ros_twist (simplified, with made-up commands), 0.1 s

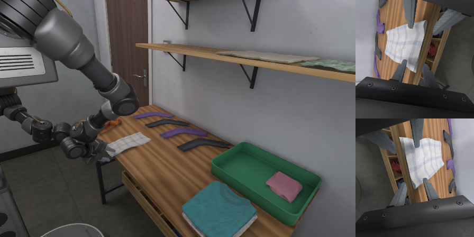R 325 -40 9, 79 9 -61, 61 -6 79, 43. L 334 53 7, 75 -25 -61, -61 6 -79, 41. Base. Camera -41 -805 585, 68 60 -41, 68 -73 5

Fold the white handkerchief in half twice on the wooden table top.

right_twist: {linear: {x: 0.032, y: -0.004, z: 0.010}, angular: {x: 0.00, y: 0.00, z: 0.00}}
right_gripper: {position: 0.043}
left_twist: {linear: {x: 0.029, y: -0.004, z: 0.009}, angular: {x: 0.00, y: 0.00, z: 0.00}}
left_gripper: {position: 0.041}
cmd_vel: {linear: {x: 0.000, y: 0.000}, angular: {z: 0.00}}
